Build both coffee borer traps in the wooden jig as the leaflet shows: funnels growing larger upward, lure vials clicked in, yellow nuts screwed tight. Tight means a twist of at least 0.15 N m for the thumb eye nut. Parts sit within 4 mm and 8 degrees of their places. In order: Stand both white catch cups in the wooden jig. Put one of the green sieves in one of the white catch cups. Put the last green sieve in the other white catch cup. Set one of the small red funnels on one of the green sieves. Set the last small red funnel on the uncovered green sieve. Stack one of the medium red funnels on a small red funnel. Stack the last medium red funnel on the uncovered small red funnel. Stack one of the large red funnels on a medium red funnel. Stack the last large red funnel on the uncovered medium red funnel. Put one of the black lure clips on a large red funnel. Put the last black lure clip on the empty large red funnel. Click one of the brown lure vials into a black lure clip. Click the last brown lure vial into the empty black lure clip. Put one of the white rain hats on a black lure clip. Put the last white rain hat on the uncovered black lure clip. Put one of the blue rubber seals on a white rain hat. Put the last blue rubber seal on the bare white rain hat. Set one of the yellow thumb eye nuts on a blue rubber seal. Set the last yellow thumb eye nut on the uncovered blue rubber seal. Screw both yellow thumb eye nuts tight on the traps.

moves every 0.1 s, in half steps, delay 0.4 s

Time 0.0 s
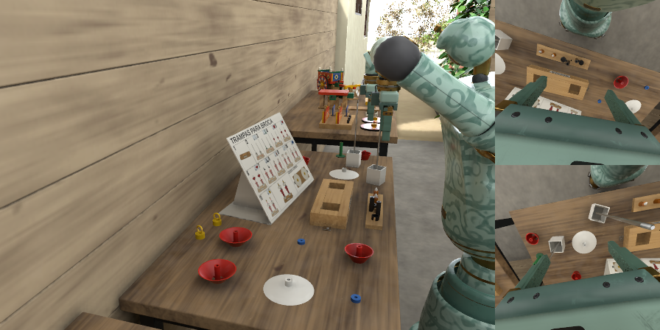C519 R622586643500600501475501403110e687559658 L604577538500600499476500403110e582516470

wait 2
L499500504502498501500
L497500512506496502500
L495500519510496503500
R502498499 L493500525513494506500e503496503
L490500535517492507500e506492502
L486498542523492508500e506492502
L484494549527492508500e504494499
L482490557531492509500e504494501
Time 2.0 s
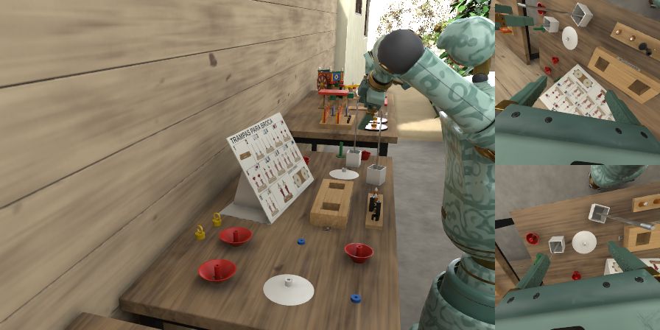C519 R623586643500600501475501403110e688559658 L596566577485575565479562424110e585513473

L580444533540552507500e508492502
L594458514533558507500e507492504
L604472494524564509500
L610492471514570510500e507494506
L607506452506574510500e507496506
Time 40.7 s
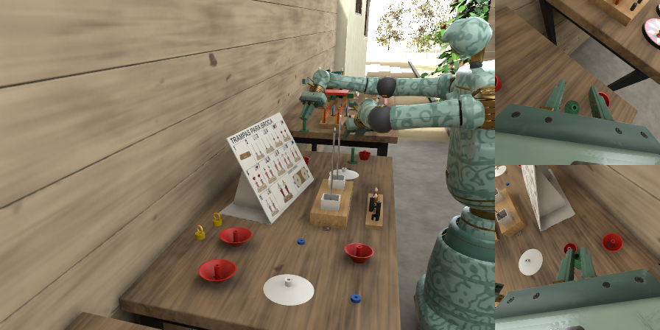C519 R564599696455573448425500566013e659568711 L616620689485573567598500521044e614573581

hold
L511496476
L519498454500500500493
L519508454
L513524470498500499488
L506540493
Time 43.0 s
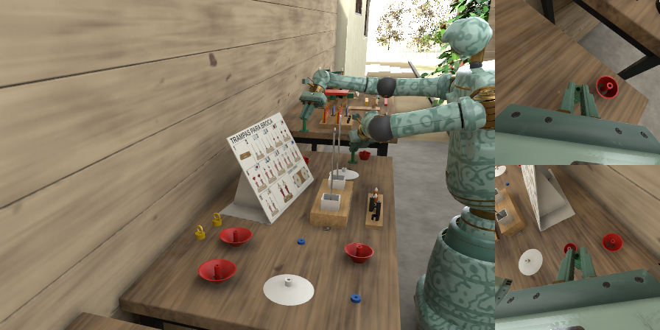C519 R564599695455573448425500566013e660568711 L619630683486573567598500521012e613580576

R504458428495496505500 L479434407498500499500e469448410
R506456427 L476438393496500499500e475446399
R509458424497496503500 L477442392496502499500
R511460424495496503500 L477446390494502498500
R513458425495496503500 L477446390494502498500
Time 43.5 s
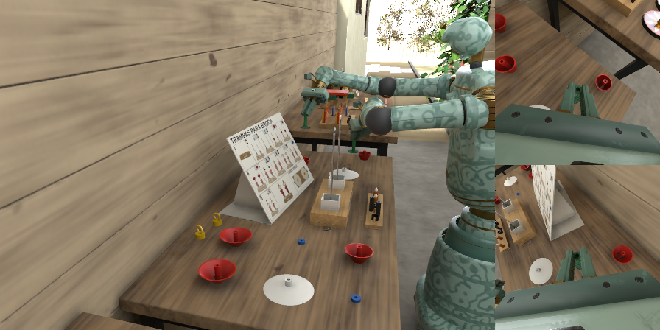C519 R564590681453569445424500565013e660568712 L616613668485573567598500521012e607569562

R515458425498496501500 L478448388492502498500
R515460425499496502500 L478448386492502498500
R517462426500494500500 L478448386492502498500
R519464424 L478448388490502497500
R521464425500496500500 L478448388490502497500
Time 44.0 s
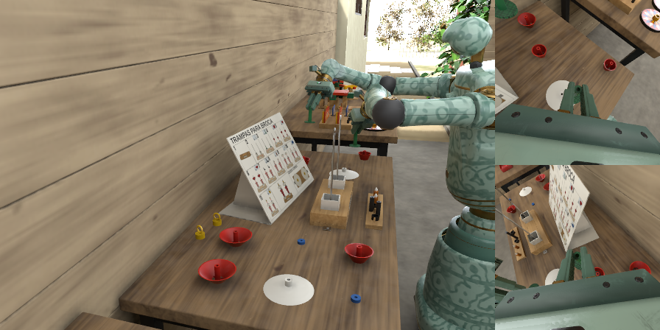C519 R567579661454567442422500562013e658566710 L610599640487576564598500520012e605559534

R523466426500494500500 L478446388488502497500
R525466426501494498500 L478446388488502497500
R525466426502496499500 L477444390490502497500
R525468426502496499500 L475444389490502497500e555478430
R528468425502494499500 L471444390492502498500
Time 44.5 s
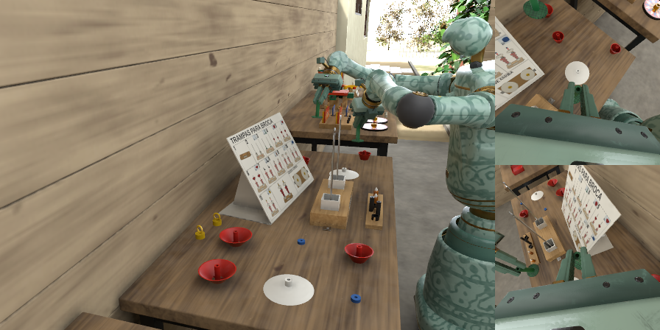C519 R571570642456567440419500559013e655561705 L604586611489580558598500519012e615551507

R527470427503494497500 L466442393
R527470427505496497500 L464440392
R526470424505498497500 L459442395502498501500
R525472426505498497500 L452444399508496502500
R522474431505498497500 L446446404514496502500
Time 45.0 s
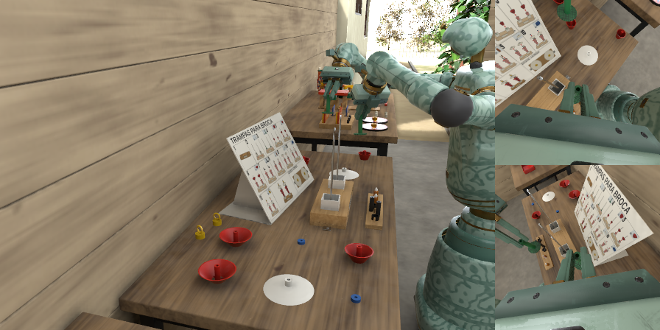C519 R578562622460569440417500556013e650555697 L597571583491584554599500517012e629548490

R517476438 L445450409518494503500
R512482451502498499500e491486460 L452460426517494505500
R507488467 L465472448515496504500
R504492485 L480486474
R501496496500502500500
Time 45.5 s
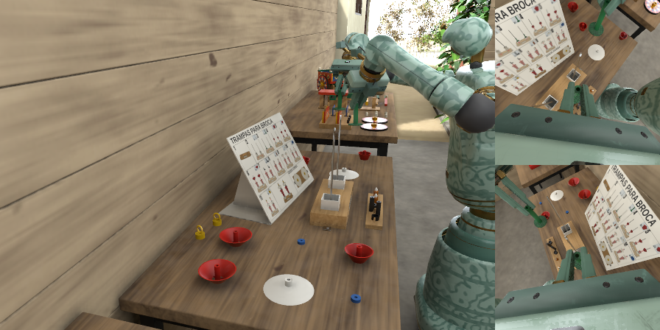C519 R583555604463572442416500554013e646546685 L584557558488578561598499519012e638550482

L500498500
hold
hold
hold
hold
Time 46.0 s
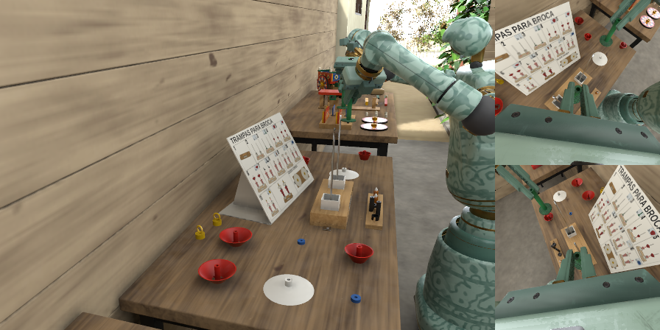C519 R584554599463573443416500554013e645545680 L579553551486574566598500521012e639550481

hold
R492500477 L480502490
R485504452 L458506480
R478506438 L447508473
R479506442 L455508477
R488506463 L473506486
R495508482 L487508494
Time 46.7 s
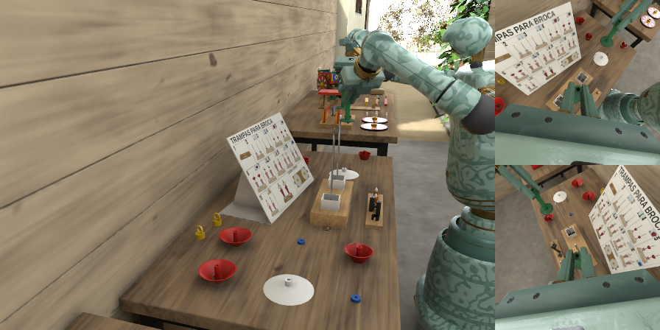C519 R582554595464573443416500554013e644545675 L575554549486574566598500521012e638550482

R499510496 L496510499
R501512498 L500512500
R502512501 L502512499
R502512501 L502512499
hold
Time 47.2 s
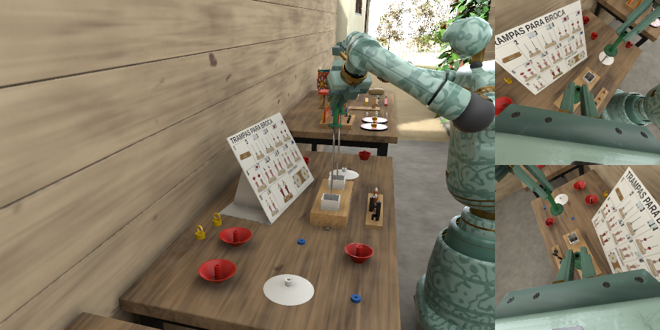C519 R579556586463573443416500554013e643545667 L568556546486573566598500521012e635549485

R502502501
hold
hold
hold
R502528501 L502528501
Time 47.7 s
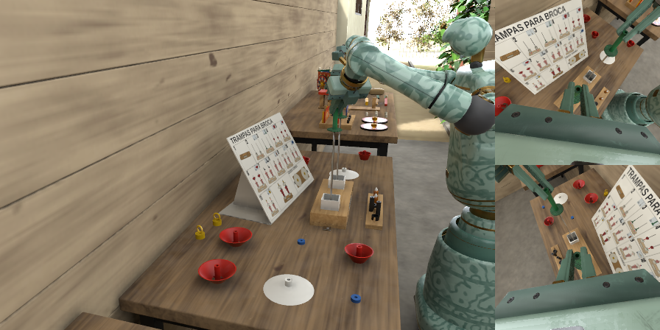C519 R579559586463573443416500554013e643546667 L568559545486573566598500521012e636550484

R502558501 L502560501
R500584500 L500586500
R500596500 L500596500
R502604501 L502602499
R502604499e501572511 L502602499
R502604501e504572507 L502604499
R502602501 L502606499
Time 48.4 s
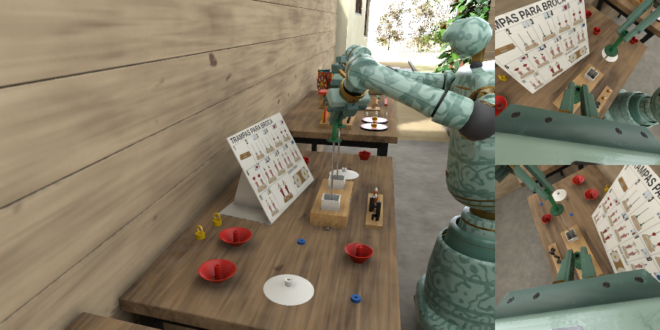C519 R579572586463573443416500554013e642556671 L568572546486573567598500521012e639556481

R502602501 L502604499
R502604501 L502604499e500512500
R500602500 L502602499498500501500
R500598500 L502598499
R502578501 L504580499
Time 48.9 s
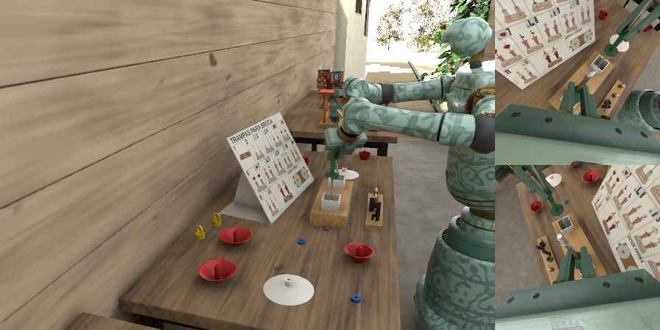C519 R579600586463573443416500554013e643574673 L568600546486573567598499521012e642561479

R502556501 L502558499
R502536501 L502536499
R502524501500500500514 L502524499500500500514
R502512501500500500508 L502512499500500500508
hold
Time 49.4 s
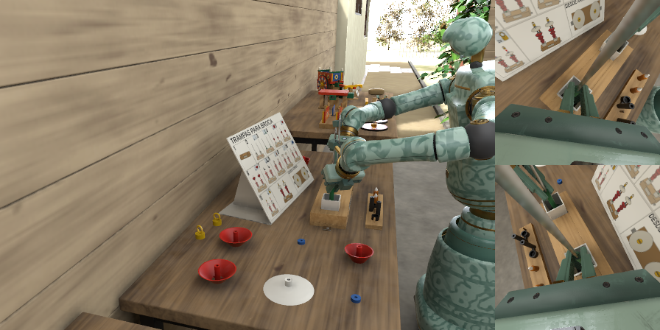C519 R579624586463573443416500554013e646586671 L568624546485573566598500521012e640565480

R500500500
hold
hold
hold
R507484510 L504482485
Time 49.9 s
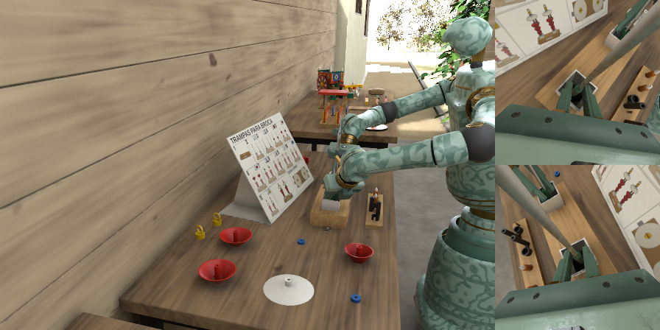C519 R579629586463573443416500554021e647588671 L568628546485573567598500521020e639566481

R515470521 L509464467
R520460531 L513450456
R524458532 L515446454
R522456533 L517446461
R516452538 L525452478
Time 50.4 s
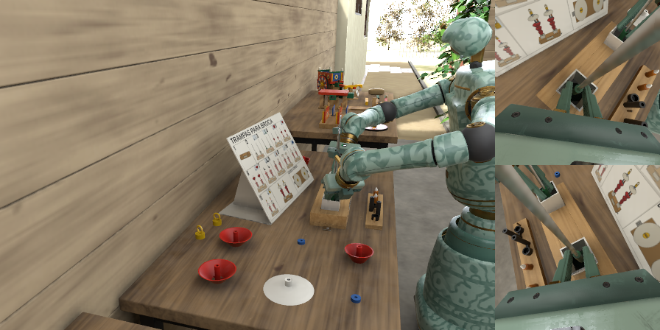C519 R580626588463573443416500554021e647587674 L568625543485573567598500522020e641565479

R506442545500498500500 L541460510500502500500
R493430554 L556472545500504500510
R484422558501496498500 L564486576499504498500
R477420560 L566496596499506498515
R477418560 L565504608498506499500
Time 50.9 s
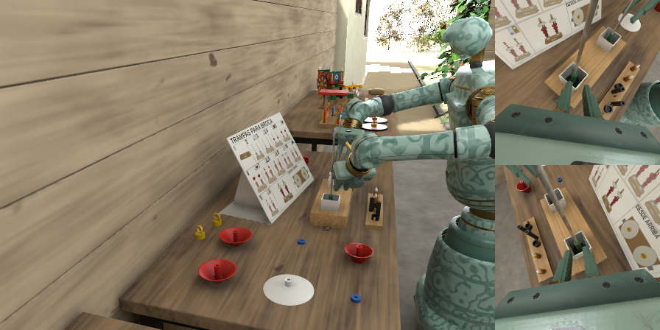C519 R584613598463573443416500554021e648581686 L575613536485573567598500521020e650562474

R479418560502500499500 L561508613500506500500
R486420558502502499500 L556512616500506500500
R491426554 L553514615500506500500e441506533
R492440543499502502500 L548516616498506499500
R492458529498502501500 L546514615
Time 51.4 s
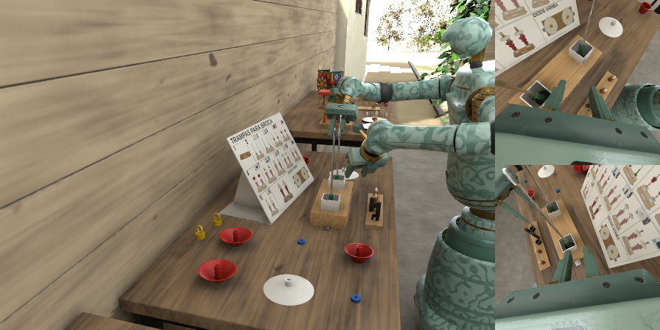C519 R579593613465574443415500553021e649568693 L591613560489575566599500517044e649562475

R496478513 L546518617498504499500
L543518618500506500500
L541518620500506500500e415516594
L538518621500506500500e420516604
L536518621498506499500e428518615
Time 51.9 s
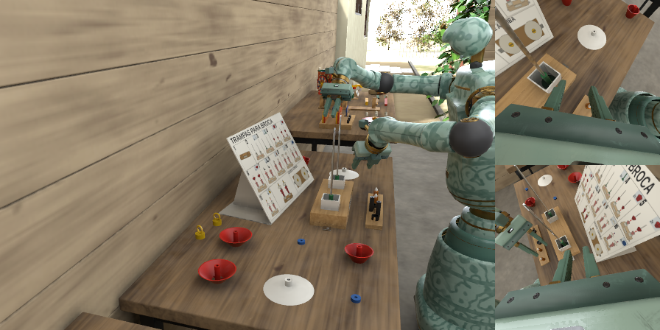C519 R577579623464573443416500554021e650561697 L604617590492576564599500512044e631565487

L535518618498506499500
L535518620498506501500
L532516621499506502500
L532514621e476520628
L533514619500504500500e487516627
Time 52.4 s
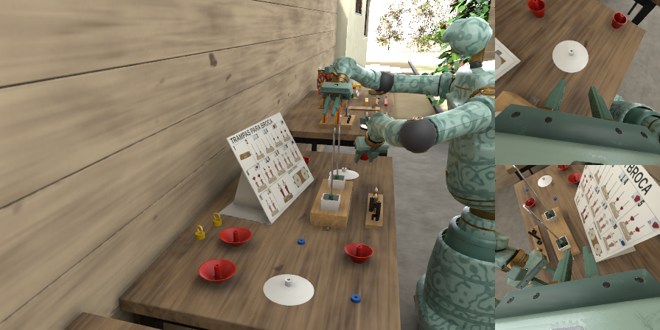C519 R577579623464573443416500554021e650561697 L614622621496577564600499506044e611570515

L533512619502506501500e498516624
L535512620502506501500
L536506621502506501500
L539502619504504501500
L542498616506504502500
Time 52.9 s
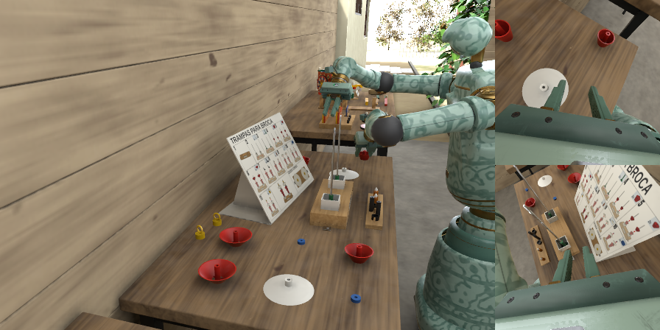C519 R577579623464573443416500554021e650561697 L622626652500577563600500501044e606575548

L544496608508504500500
L538492586508504500500
L531492561506502500500
L516494532504500501500
hold
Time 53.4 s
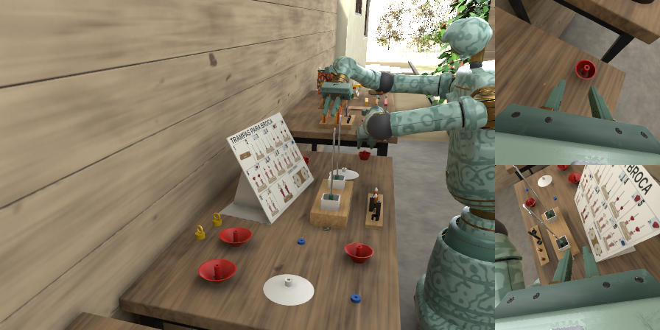C519 R577579623464573443416500554021e650561697 L633627683503575566600499496044e613579577

hold
R500498500
L500500500
hold
hold
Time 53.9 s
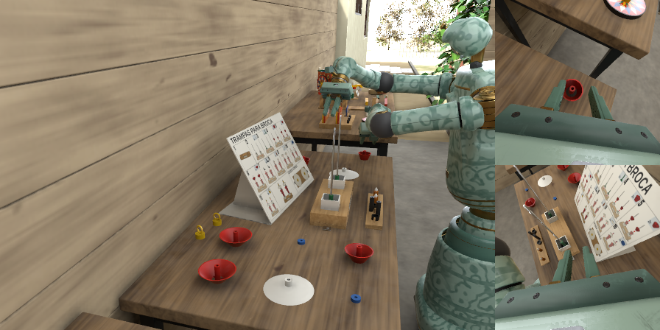C519 R577579623464573443416500554021e650561697 L637626691503573568600500495044e617580584

hold
L497518503500502500477
L494536507
L495546509
L497542512
L499536510
L500526506
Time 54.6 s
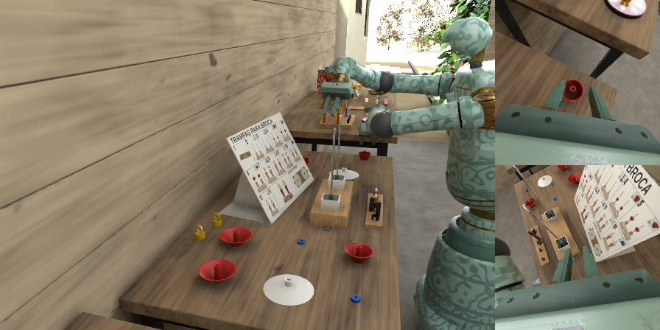C519 R577579623464573443416500554021e650561697 L636629691504573568600500494023e618582584

L501514502
hold
hold
L502498501499500502489
hold
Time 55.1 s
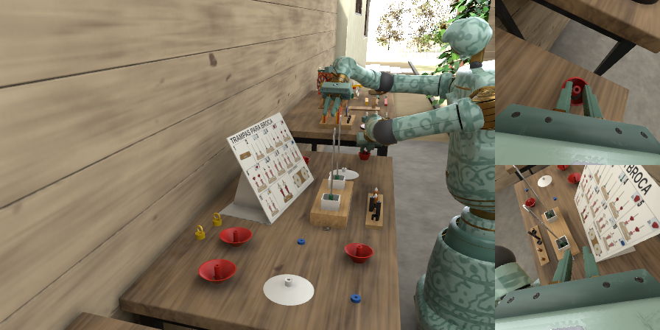C519 R577579623464573443416500554021e650561697 L636638694504573568600499494021e621587586

hold
L501500498
hold
hold
hold
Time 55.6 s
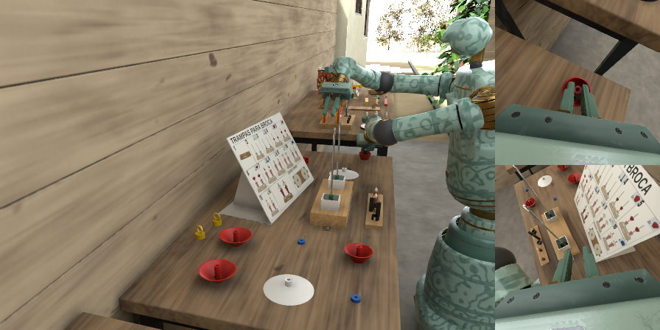C519 R577579623464573443416500554021e650561697 L636638694504573568600500494013e621587586

R502508509505500497500 L500476500
R500518521510502494500 L497454495
R496528534515502492500 L486448475502500499500
R494536542518502488523 L474456451506502500500e460476445
R492546550520502489500 L462456423506504500500
R493548554518504488500 L456450404504506499500
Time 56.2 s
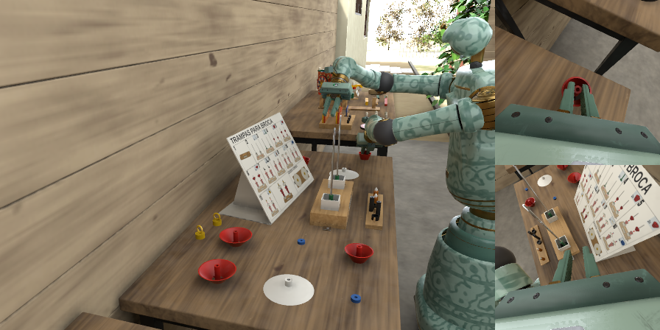C519 R577580624465575444416500554021e650560698 L636635694504573568600500494013e620584586

R492548558515504490500 L457444396504506499500
R490548556513504491500 L459440395502504499500
R489550555510504494500 L461436395
R489550555507506496500 L466434395496504499500
R488550557502506499500 L469432396
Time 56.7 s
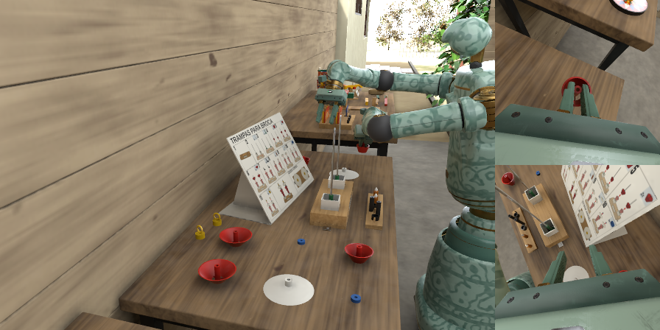C519 R575591637471586457417500556044e650559698 L627623676505570571600501492013e608578564

R488548557500506500500 L471430396494502500500
R487548554497506503500 L469432396494500500500
R485546552496508505500 L470432394494500500500
R483546553492508506500 L470432394494500500500
R483546553489510509500 L470434392494500500500e534458408
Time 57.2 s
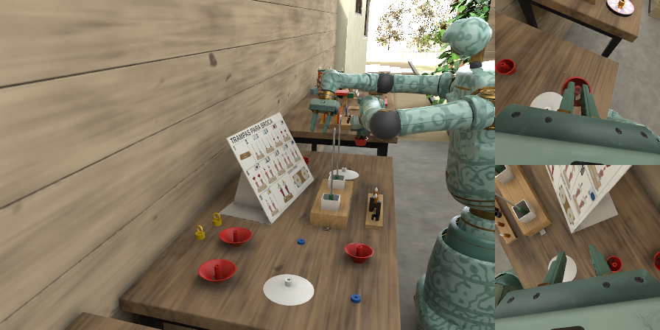C519 R572605652473589463420500560044e652564701 L618606649507570571599500490013e605566536

R484546556486510513500 L469438391494500498500e541466408
R483542553485512515500 L467438389494500498500e545474413
R484538548483514516500 L465442388e550480419
R488532542485514517500 L461444387496498499500
R493524533488512513500 L461448387
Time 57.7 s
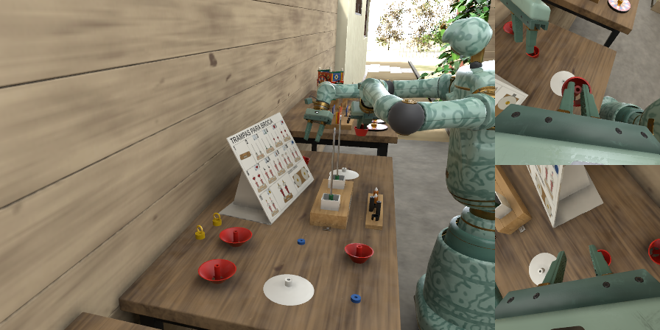C519 R567617665466585460424500565044e657573706 L610589622506574567600501491013e613556511

R495514524491510510500 L459452387498498499500
R497506512 L456456386
L454458385500498500500
L454460385500496500500
L454462385
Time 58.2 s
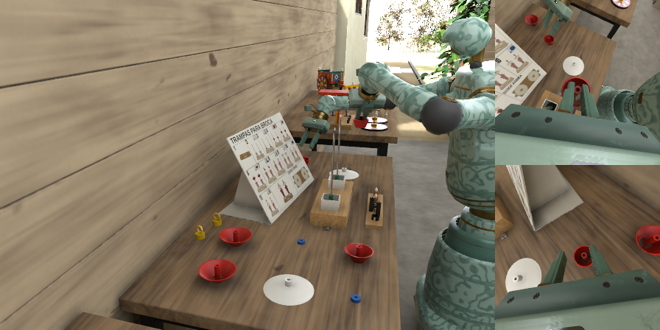C519 R564626677451574454432500573044e663583710 L601575593505575565600500492013e627553492

L451466386502498499500
L452470393502498499500
L461478412502498499500
L472484436502498501500
L485490465
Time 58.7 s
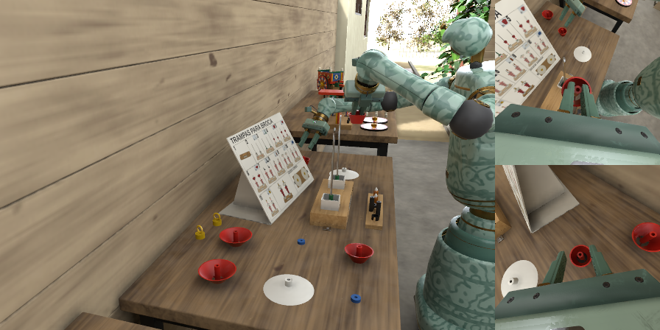C519 R564627678449573454433500574044e663584711 L589564564504575566600500494013e636553483

hold
hold
hold
L500500500
hold
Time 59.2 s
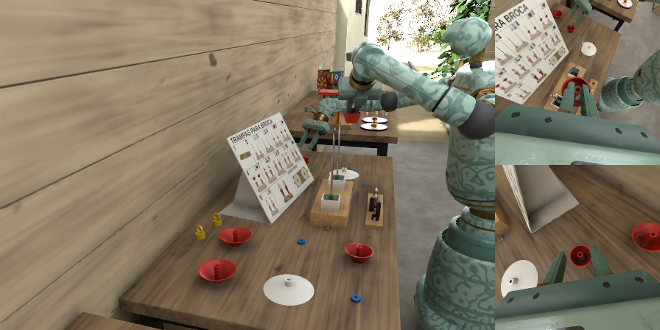C519 R564627678449573454433500574044e663584711 L581559547503573568600500495013e637553482

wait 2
R499518498500500500477 L478502498
R498536493 L454504495e471488523
R494548492 L443508494e467484528
R492542491 L452508495
R494534492 L470508496
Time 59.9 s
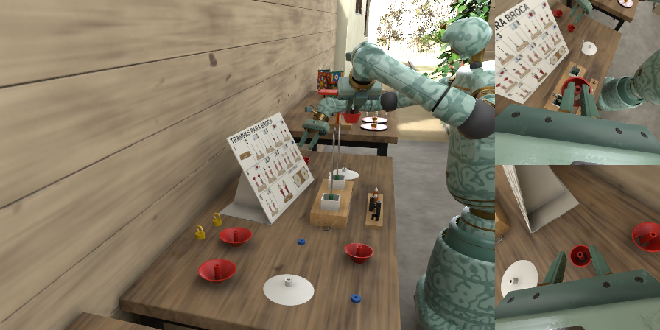C519 R564628677449573454433500574044e663584710 L579560547503573568600500495013e636552483

R496526493 L486508498
R497514497 L496510499
L500510500
L502512499
R502498501 L502512499
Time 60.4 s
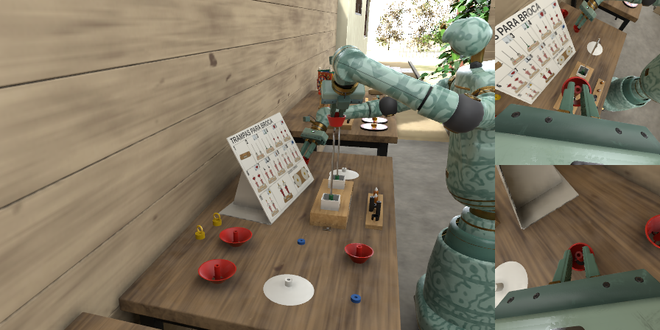C519 R562638675450573454433500574021e661589705 L569562546503573568600500495013e630550488

hold
hold
hold
R502498501500500500489
hold
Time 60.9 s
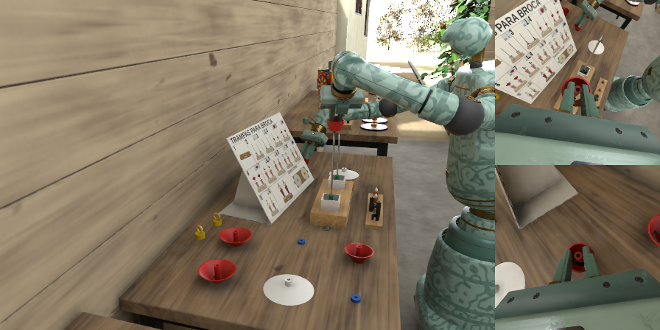C519 R562639675450573454433500574021e661589705 L568565545503573568600500495013e631552488

hold
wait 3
L502526501
L502554501
L501578498
L501588498
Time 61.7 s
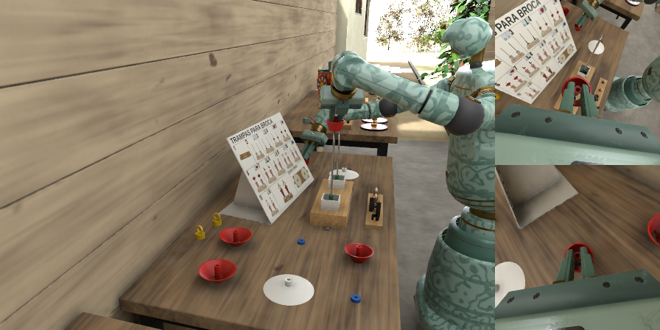C519 R562639675450573454433500574013e661589705 L568565546503573568600500495013e631551488

L502594499498500499500
L502596499
L502596499
L502596499
L503594497
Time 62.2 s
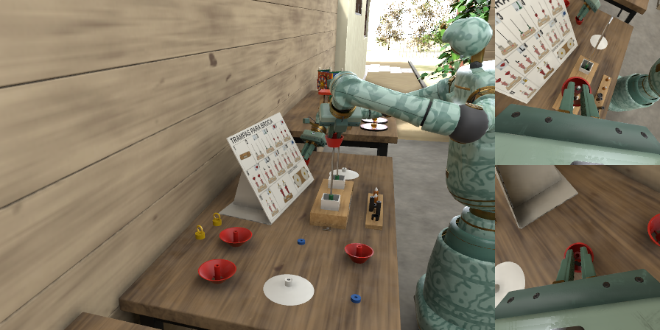C519 R562639675450573454433500574013e661589705 L568582546503573568600500495013e634558485

L502588499
L501566498
L501546498e499504502
L502528499
L502520499499500502514
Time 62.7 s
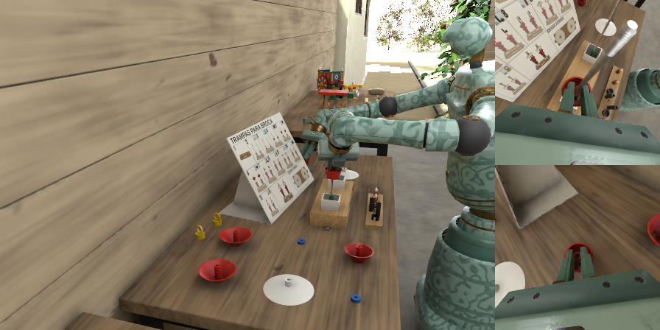C519 R562639675450573454433500574013e661589705 L568607546504573568600500495013e635565484

L502512499500500500508
hold
hold
hold
hold
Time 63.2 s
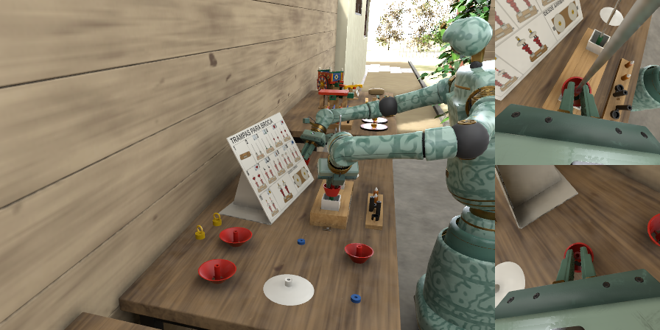C519 R562639675450573454433500574013e661589705 L568617546503573569600500496026e634566484

R500476500 L501484490
R499454496 L500472477
R494440477506498493500 L499462466
R490438454512496489500e465456478 L500460463
R491428429515494485500e457448467 L498462464
R501422417515492485500 L500466465
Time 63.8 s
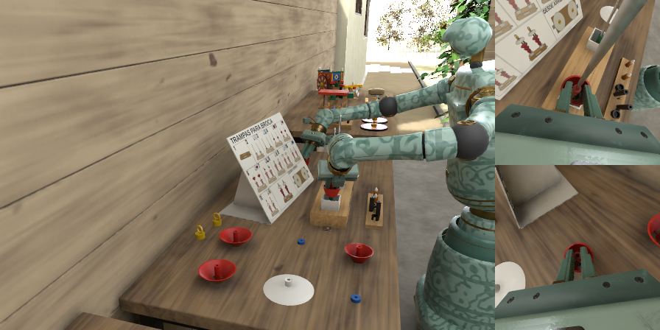C519 R562636675450573454433500574013e661587706 L568616544503573568600500496021e635565484

R511416412512490489500 L503482459500498500500
R519416410509490492500 L507500452502496501523
R526416410506490493500 L511520439502494499500
R530416411503488497500 L513530425502492499500
R533416414500488500500 L516536415502490501500
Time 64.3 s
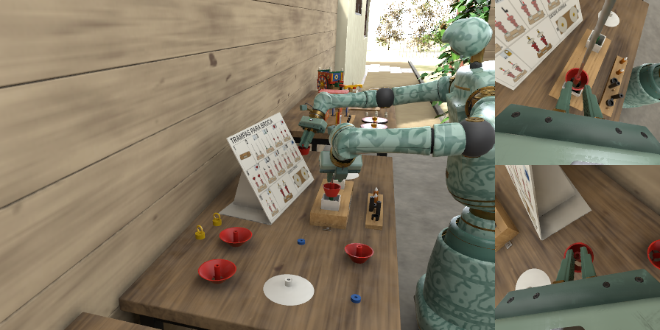C519 R560618660460582460429500571013e652573699 L568607535503573569600500496021e638563482

R535416414498490501500 L514534413502490501500
R535414412498490501500 L515534411502488501500
R535414412495488503500 L513534410502488501500
R535414414492490506500 L514532408500488500500
R534412416490492507500 L515530411498488499500
